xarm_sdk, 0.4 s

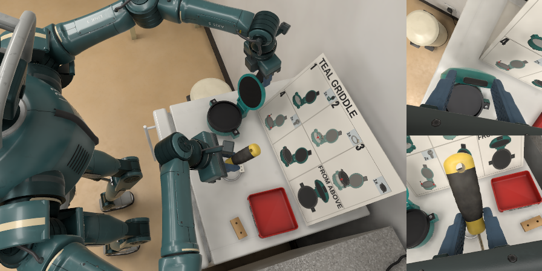R 490 -123 1049, 70 0 -71, 0 -100 0, 27. L 650 125 1049, 21 6 -98, 29 -96 0, 52. Base. Camera 328 -354 1743, 14 41 -90, 97 -23 4
right.set_servo_cartesian([490.4, -122.8, 1048.9, 179.8, -44.8, 0.2])
right.set_gripper_position(206)
left.set_servo_cartesian([649.5, 124.8, 1048.7, 179.7, -12.5, 16.9])
left.set_gripper_position(401)
base.move(0.0, 0.0, 0.0)

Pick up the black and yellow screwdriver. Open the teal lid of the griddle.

right.set_servo_cartesian([490.4, -122.8, 1049.4, 179.8, -44.8, 0.2])
right.set_gripper_position(0)
left.set_servo_cartesian([637.6, 120.9, 1060.7, 179.5, -12.5, 17.4])
base.move(-0.1, -0.2, 0.0)
